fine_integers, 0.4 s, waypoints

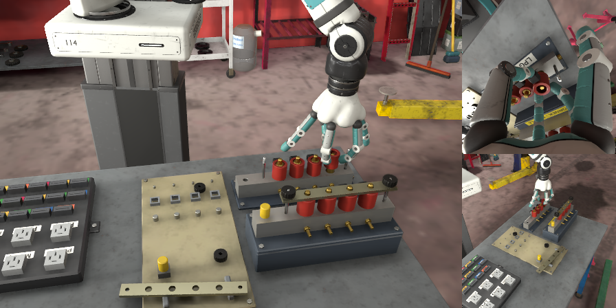R 302 542 949, 0 0 -100, 98 21 0, 39, tips 0 -27 146, 90 -29 145, 16 22 146, -16 22 146, -95 -31 143. Camera 1068 368 1477, -81 -5 -58, -6 100 1
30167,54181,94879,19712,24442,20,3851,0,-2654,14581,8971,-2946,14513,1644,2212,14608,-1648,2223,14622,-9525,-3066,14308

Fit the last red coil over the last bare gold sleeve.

30214,54209,93729,19713,24445,47,2385,0,-2154,14381,8958,-2950,14521,1245,1811,14408,-1148,1823,14422,-9825,-3166,14108
